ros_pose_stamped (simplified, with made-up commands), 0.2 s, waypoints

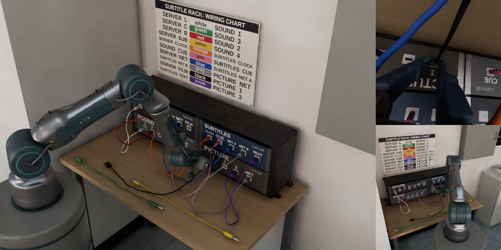R 649 -356 68, 83 -12 -55, 22 97 12, 20. Base. Camera -738 -980 1170, 76 40 -52, 46 -89 -1
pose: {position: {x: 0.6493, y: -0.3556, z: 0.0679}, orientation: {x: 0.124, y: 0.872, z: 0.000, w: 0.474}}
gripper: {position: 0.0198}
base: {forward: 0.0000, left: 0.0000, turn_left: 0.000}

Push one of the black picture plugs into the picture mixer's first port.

pose: {position: {x: 0.6522, y: -0.3548, z: 0.0674}, orientation: {x: 0.120, y: 0.869, z: -0.001, w: 0.480}}
gripper: {position: 0.0348}
base: {forward: 0.0001, left: 0.0000, turn_left: 0.000}
